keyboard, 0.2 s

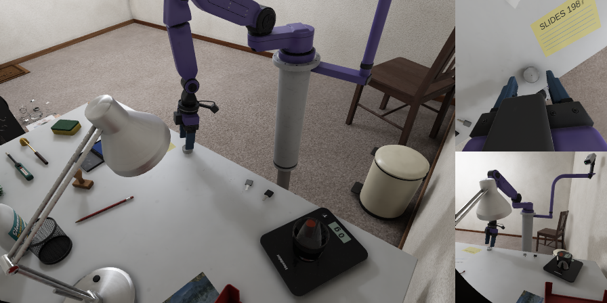R -186 625 767, -20 98 -8, -38 -1 92, 62. Camera 674, -4 67 74, 100 6 0

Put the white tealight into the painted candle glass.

> a1 f14
